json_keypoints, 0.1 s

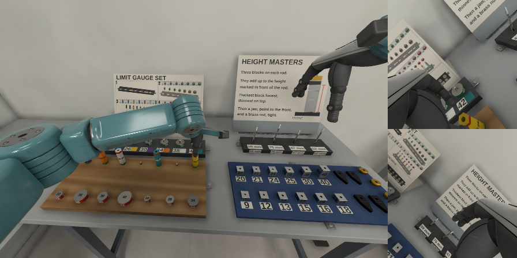R 480 -292 303, 0 0 -100, 100 0 0, 96, tips 15 -12 123, 21 106 124, 4 106 125. L 567 -29 94, 0 0 -100, -100 9 0, 24, tips 15 -20 125, 15 -74 126, 7 -44 74. Base. Camera 174 -5 463, 81 -4 -59, -5 -100 0
{"right": {"points": [480.0, -291.8, 422.9, 422.3, -291.7, 302.8, 538.3, -291.7, 303.1], "thumb": [15.0, -12.0, 123.1], "index": [21.2, 105.6, 124.3], "middle": [4.0, 106.3, 125.3]}, "left": {"points": [566.3, -29.4, 213.6, 544.8, -26.9, 93.5, 588.8, -31.0, 93.7], "thumb": [15.5, -19.7, 124.6], "index": [15.2, -74.0, 125.6], "middle": [6.6, -43.8, 73.7]}, "base": [0.0, 0.0, 0.000]}

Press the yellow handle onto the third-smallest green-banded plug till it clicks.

{"right": {"points": [479.9, -291.5, 423.1, 422.3, -291.3, 302.9, 538.3, -291.3, 303.2]}, "left": {"points": [565.9, -28.1, 213.5, 544.5, -26.4, 93.4, 588.1, -30.6, 93.6], "thumb": [15.3, -19.6, 124.6], "index": [15.2, -74.2, 125.5], "middle": [6.6, -43.9, 73.8]}, "base": [-0.2, 0.1, 0.000]}
